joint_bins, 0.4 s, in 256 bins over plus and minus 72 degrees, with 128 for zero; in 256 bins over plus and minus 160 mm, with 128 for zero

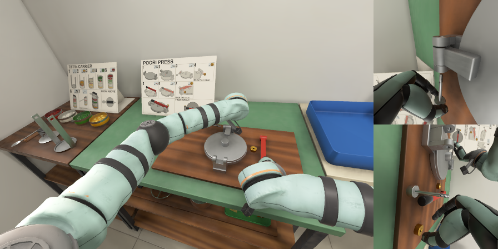R joints 96 23 -81 102 70 -120 87, 541 28 54, 41 -55 -73, 80 60 0, 18, tips 13 18 105, 13 60 106, 5 37 62. L joints 84 41 -63 58 67 -114 64, 688 333 45, -28 69 -67, -96 -23 18, 9, tips 13 -24 104, 13 -53 105, 6 -38 52. Torso joints 154. Base. Head 34 25. Camera 203 53 479, 62 51 -60, 55 -83 -14

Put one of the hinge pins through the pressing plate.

128 128 128 128 128 128 128 55 128 128 128 128 128 128 128 128 128 127 130 129 130 129 130 128 0 128 129 129 128 126 129 128 128 129 128 128 128 128 128 128
